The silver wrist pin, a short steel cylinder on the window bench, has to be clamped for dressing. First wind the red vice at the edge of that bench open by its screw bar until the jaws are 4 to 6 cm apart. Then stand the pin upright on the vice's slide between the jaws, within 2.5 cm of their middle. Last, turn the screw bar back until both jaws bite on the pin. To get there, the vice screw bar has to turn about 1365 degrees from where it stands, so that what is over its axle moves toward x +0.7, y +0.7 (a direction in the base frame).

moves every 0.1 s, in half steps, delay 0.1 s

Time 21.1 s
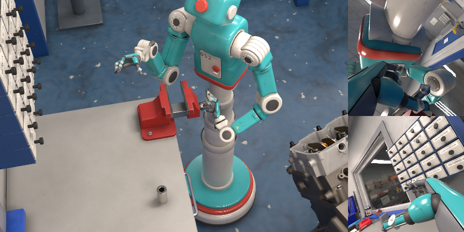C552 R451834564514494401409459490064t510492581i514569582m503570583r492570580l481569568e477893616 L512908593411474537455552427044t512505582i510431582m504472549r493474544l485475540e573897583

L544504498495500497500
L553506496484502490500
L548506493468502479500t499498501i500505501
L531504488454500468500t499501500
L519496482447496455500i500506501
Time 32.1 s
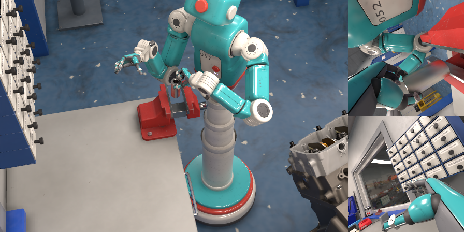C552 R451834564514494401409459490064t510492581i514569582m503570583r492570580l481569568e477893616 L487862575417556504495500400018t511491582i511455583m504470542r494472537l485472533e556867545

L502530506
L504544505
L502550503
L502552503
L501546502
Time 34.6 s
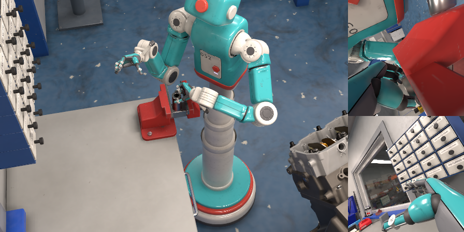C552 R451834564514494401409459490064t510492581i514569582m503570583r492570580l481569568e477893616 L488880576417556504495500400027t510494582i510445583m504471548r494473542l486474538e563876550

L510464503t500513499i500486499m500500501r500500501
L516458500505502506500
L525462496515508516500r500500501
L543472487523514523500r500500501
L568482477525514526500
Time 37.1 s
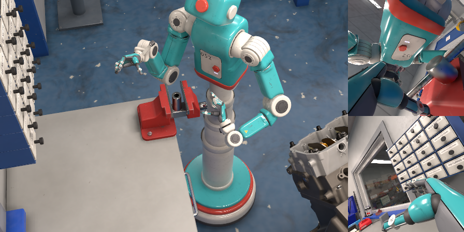C552 R451834564514494401409459490064t510492581i514569582m503570583r492570580l481569568e477893616 L515889574411474537455552427047t510508581i510431582m504471549r494473543l486474539e578891574

L500484513
L497474525
L494466538
L491468553e511504524
L488476568
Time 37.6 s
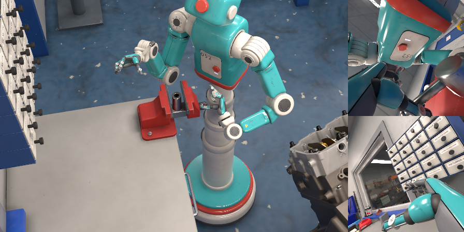C552 R451834564514494401409459490064t510492581i514569582m503570583r492570580l481569568e477893616 L514884579410475537456552427053t510514579i510431582m504471549r494473543l486474539e581891575

L485494578t500492503
L484512579t503490504
L483532569t506489505
L485550555t509489505
L489564537t511489504
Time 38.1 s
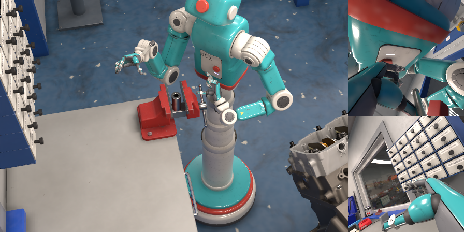C552 R451834564514494401409459490064t510492581i514569582m503570583r492570580l481569568e477893616 L511886597410474536456552427050t503510579i510431582m504471549r494473543l486474539e582893584

L492572519t512491503
L496572498t513495502
L498570478t512501500
L502558458t510505499
L507544441t508509498
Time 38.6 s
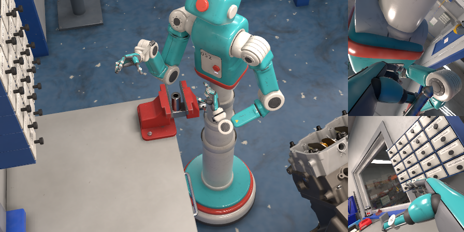C552 R451834564514494401409459490064t510492581i514569582m503570583r492570580l481569568e477893616 L510904597411474537455552427033t512494584i510431582m504471549r494473543l486474539e575897586

L509524431t504513498
L510506429t501516497
L511484430t498516496
L510464436t494515496
L510446449t491515496
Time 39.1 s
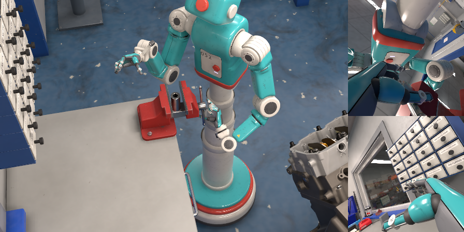C552 R451834564514494401409459490064t510492581i514569582m503570583r492570580l481569568e477893616 L512905578410475537456553427043t522504582i510431582m504471549r494473543l486474539e570895576

L510434467t491511497
L506428488t489507497
L503426508t487503499
L500430528t487499500
L494440548t487495502
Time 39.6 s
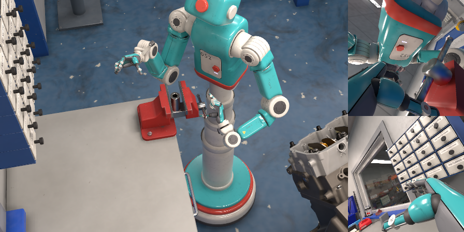C552 R451834564514494401409459490064t510492581i514569582m503570583r492570580l481569568e477893616 L513887576410475536456553428056t517516578i510431582m504471549r494473543l486474539e578891574

L491456563t487492502
L487476574t491489503
L485498578t493488504
L486516575t497487504
L485538565t502486505
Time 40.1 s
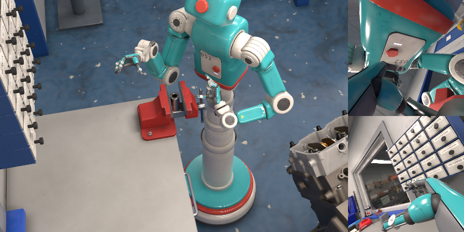C552 R451834564514494401409459490064t510492581i514569582m503570583r492570580l481569568e477893616 L510883593410474536456552427051t499512578i510431582m504471549r494473543l486474539e581893581

L487554551t507486505
L489566534t510488505
L491574515t512491504
L495574494t516497503
L499568473t515503501
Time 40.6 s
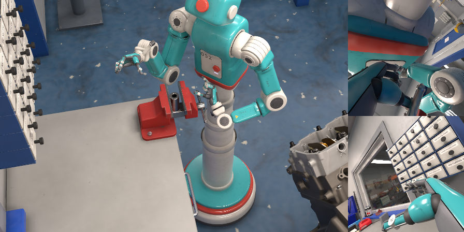C552 R451834564514494401409459490064t510492581i514569582m503570583r492570580l481569568e477893616 L508900599411474536455552427032t502493583i510431582m504471549r494473543l486474539e575896585

L504556453t516508500
L506542439t512513498
L507522431t508516497
L509502427t503519496
L511480430t498520496
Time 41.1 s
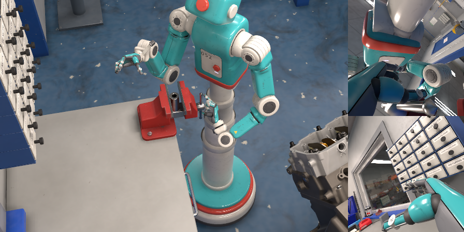C552 R451834564514494401409459490064t510492581i514569582m503570583r492570580l481569568e477893616 L510908584410475537456552427034t520495583i510431582m504471549r494473543l486474539e568896577

L512460437t497519495
L508444453t494515496
R502498503 L508434471t492511497
L507428492t487506498
L501426512t486501500
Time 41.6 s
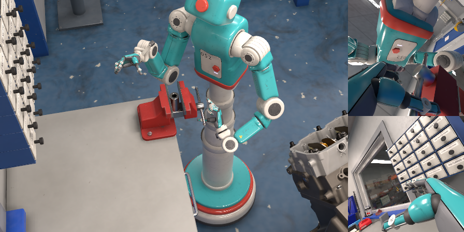C552 R451834564514494401409459490064t510492581i514569582m503570583r492570580l481569568e477893616 L512894574410475536456553428055t522516578i510431582m504471549r494473543l486474539e574892572

L498432532t486497501
L494444551t489494503
L491462566t488491503
L487480577t490488503e504512530
L485502578t493486504
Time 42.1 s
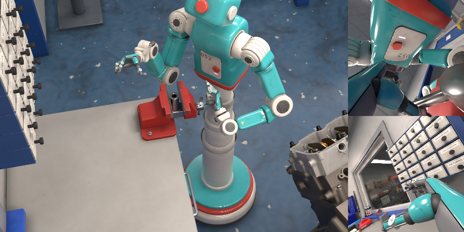C552 R451834564514494401409459490064t510492581i514569582m503570583r492570580l481569568e477893616 L510882586410474536456552427054t505514578i510431582m504471549r494473543l486474539e580892576

L484522574t498486504
L486542562t504487504
L486558550t508488505
L489568531t510490504
L493574511t515494504
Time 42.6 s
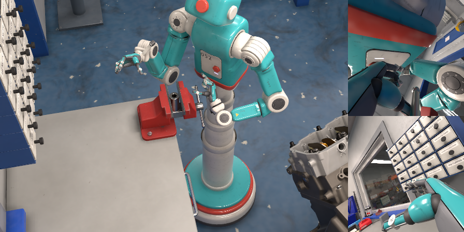C552 R451834564514494401409459490064t510492581i514569582m503570583r492570580l481569568e477893616 L507893599410474536456552427039t497500581i510431582m504471549r494473543l486474539e577896584

L496572488t516498503
L501566469t514503501
L504554451t511507500
L506538437t508511499
L508516430t505515498
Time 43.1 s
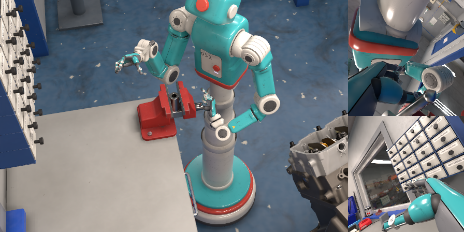C552 R451834564514494401409459490064t510492581i514569582m503570583r492570580l481569568e477893616 L507907592410474537455552427029t511490584i510431582m504471549r494473543l486474539e570897582

L511496427t502518497
L511476433t498518496
L510458441t494518495
L509440457t493515495
L509432473t491511496
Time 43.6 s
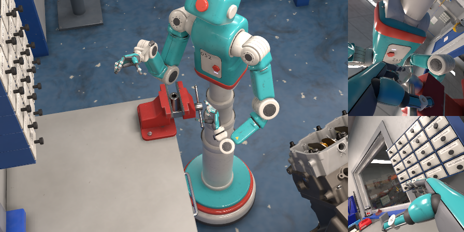C552 R450834564514494401409459490064t510492581i514569582m503570583r492570580l481569568e477893616 L510900574410475536456553427047t521508580i510431582m504471549r494473543l486474539e570894572

L505434493t489507498
L503442508t488501500
L503458513t490496501
L500474513t491492502
L500488510t493492502
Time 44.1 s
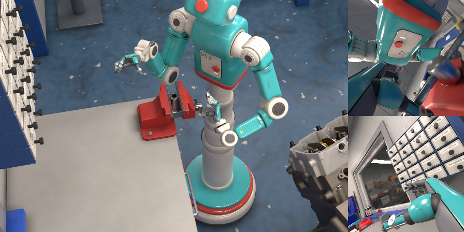C552 R451834564514494401409459490064t510492581i514569582m503570583r492570580l481569568e477893616 L511888574411474537455552427052t511512579i510431582m504471549r494473543l486474539e576891571

Lt495491503
Lt498491503
hold
Lt501492502
hold
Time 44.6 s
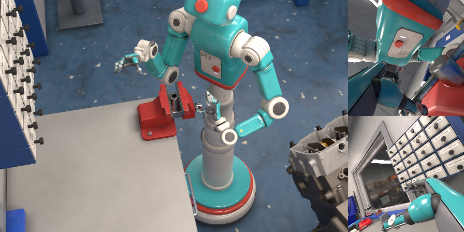C552 R451834564514494401409459490064t510492581i514569582m503570583r492570580l481569568e477893616 L510887575411474537455552427045t507506581i510431582m504471549r494473543l486474539e576891571

Lt502494501
Lt502495501
Lt503496501
Lt503496501
Lt503496501
Lt503495501
Lt503495501
Lt503495501
hold
hold
Lt502495501
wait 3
L501496504t502494501
L501492507
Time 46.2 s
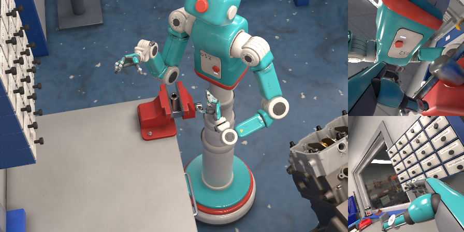C552 R451834564514494401409459490064t510492581i514569582m503570583r492570580l481569568e477893616 L511887575411474537455552427043t511504582i510431582m504471549r494473543l486474539e576891571

L500492510
L500492510
L500490510
L501490512
L501490512
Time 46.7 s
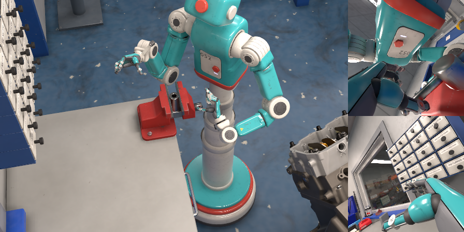C552 R451834564514494401409459490064t510492581i514569582m503570583r492570580l481569568e477893616 L510885576411474537455552427044t512505581i510431582m504471549r494473543l486474539e577891572

L500490513t500491502
L500490513t500489503
L500490513
L500490516t499485503
L498492517t499483503
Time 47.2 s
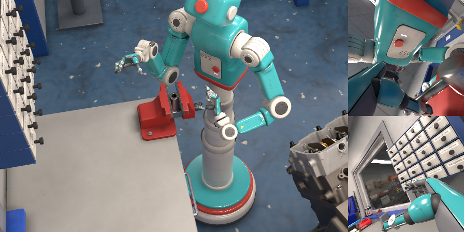C552 R451834564514494401409459490064t510492581i514569582m503570583r492570580l481569568e477893616 L510883578410474537455552427049t514510580i510431582m504471549r494473543l486474539e579891572

L498492517t499482503
L501498504t499481504
Lt499479504
Lt499479503
hold
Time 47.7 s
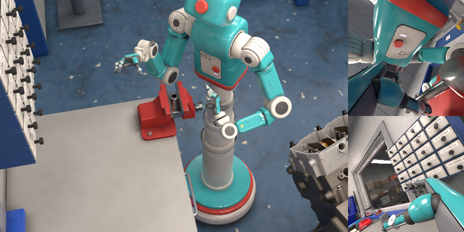C552 R451834564514494401409459490064t510492581i514569582m503570583r492570580l481569568e477893616 L510883578410475536456552427047t512508581i510431582m504471549r494473543l486474539e579891572

hold
hold
L508496507
L515498506
L532500505
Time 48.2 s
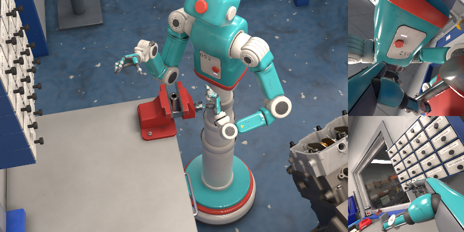C552 R451834564514494401409459490064t510492581i514569582m503570583r492570580l481569568e477893616 L511883578410475537455552427046t512507581i510431582m504471549r494473543l486474539e579890572

L552502505
L577502503t501479503
L588498502t501487502
L572478501t499510499
L549458504t499517498
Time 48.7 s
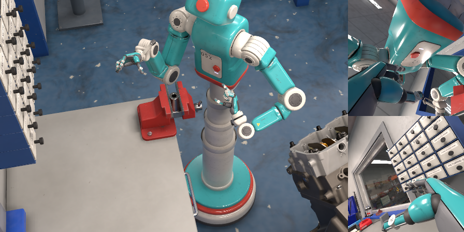C552 R452833565514494401410459490064t510492581i514569582m503570583r492570580l481569568e477893616 L528883579410474537455552427030t511490584i510431582m504471549r494473543l486474539e590884574

L525458509
L509468511t499508498
L502482509
hold
Lt500501500
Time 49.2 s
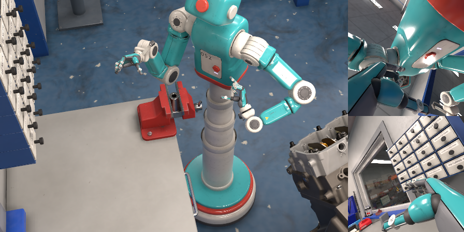C552 R451834564514494401409459490064t510492581i514569582m503570583r492570580l481569568e477893616 L533875580411475537455552427047t510508581i510431582m504471549r494473543l486474539e598874573

hold
hold
hold
hold
hold
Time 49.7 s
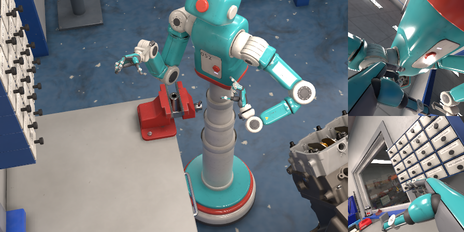C552 R451834564514494401409459490064t510492581i514569582m503570583r492570580l481569568e477893616 L533875580411474537455552427047t510508581i510431582m504471549r494473543l486474539e598875573

hold
hold
hold
hold
hold
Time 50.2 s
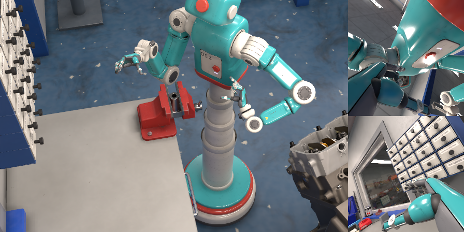C552 R451834564514494401409459490064t510492581i514569582m503570583r492570580l481569568e477893616 L533875580411474537455552427047t510508581i510431582m504471549r494473543l486474539e598875573

done
